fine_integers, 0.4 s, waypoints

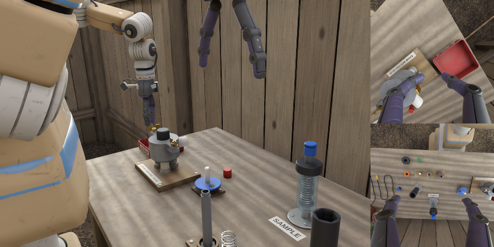R 343 -176 1216, 0 0 -100, 0 100 0, 126, tips 0 -74 146, 0 74 147. L 409 349 962, 1 0 -100, 57 82 0, 34, tips 0 27 146, 0 -23 145. Base. Camera 37 -594 1296, 44 83 -33, 87 -49 -6
34290,-17579,121606,7,-31396,46,12610,0,-7441,14611,0,7366,14673,40913,34947,96185,9455,29897,30,3387,0,2710,14590,0,-2338,14539,0,0,0

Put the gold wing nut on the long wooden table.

34348,-17640,121569,9,-31405,57,12610,0,-7436,14613,0,7361,14675,40404,32178,96131,11606,29185,-48,3672,0,2746,14586,0,-2546,14642,-3,-3,-2
